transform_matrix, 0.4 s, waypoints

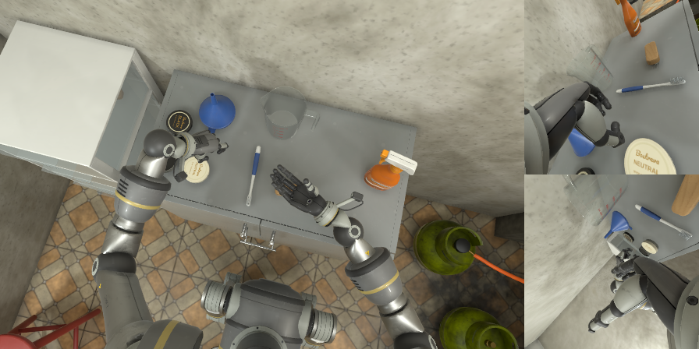R 538 49 239, 26 61 74, 30 68 -67, 81, tips 13 -11 103, 18 87 105, 3 89 105, -11 89 102, -23 85 87. L 573 271 97, -3 -6 -100, -67 75 -2, 15, tips 13 -20 90, 14 -57 91, 5 -37 62, -8 -34 54, -18 -33 49. Camera 331 70 1064, 23 6 -97, 25 -97 0
right matrix: 0.917 0.301 0.262 0.538 -0.399 0.682 0.613 0.049 0.005 -0.667 0.745 0.239; gripper: 0.081; thumb: 0.013 -0.011 0.103; index: 0.018 0.087 0.105; middle: 0.003 0.089 0.105; ring: -0.011 0.089 0.102; little: -0.023 0.085 0.087
left matrix: -0.746 -0.665 -0.033 0.573 -0.663 0.746 -0.062 0.271 0.066 -0.025 -0.998 0.097; gripper: 0.015; thumb: 0.013 -0.020 0.090; index: 0.014 -0.057 0.091; middle: 0.005 -0.037 0.062; ring: -0.008 -0.034 0.054; little: -0.018 -0.033 0.049

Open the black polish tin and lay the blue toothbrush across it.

right matrix: 0.917 0.300 0.262 0.538 -0.399 0.682 0.613 0.049 0.006 -0.667 0.745 0.239; index: 0.018 0.089 0.104; ring: -0.011 0.090 0.102; little: -0.023 0.087 0.086
left matrix: -0.972 -0.236 -0.013 0.593 -0.236 0.972 -0.011 0.182 0.016 -0.008 -1.000 0.102; gripper: 0.017; thumb: 0.013 -0.018 0.090; index: 0.014 -0.061 0.092; middle: 0.005 -0.037 0.063; ring: -0.009 -0.034 0.055; little: -0.018 -0.033 0.051
